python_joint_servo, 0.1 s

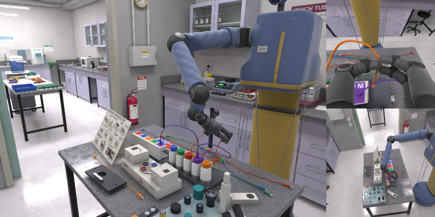R joints 88 17 -121 78 -71 53 72, 638 -30 218, -73 23 -64, 28 96 2, 0, tips 0 -11 159, 15 7 160, -15 6 160. Torso joints 918. Base. Camera 1671 473 690, -71 -65 -27, -67 74 -1
arm.servo_j([1.533, 0.293, -2.114, 1.365, -1.234, 0.920, 1.264])
arm.gripper.move(0.000)
arm.move_thumb(0.000, -0.011, 0.159)
arm.move_index(0.015, 0.007, 0.160)
arm.move_middle(-0.015, 0.006, 0.160)
torso.move(0.918)
base.move(0.000, 0.000, 0.000)

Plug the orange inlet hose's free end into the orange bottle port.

arm.servo_j([1.470, 0.374, -2.012, 1.337, -1.219, 0.990, 1.376])
arm.move_thumb(0.000, -0.003, 0.154)
arm.move_index(0.015, 0.000, 0.156)
arm.move_middle(-0.015, 0.000, 0.156)
base.move(0.000, 0.000, 0.001)
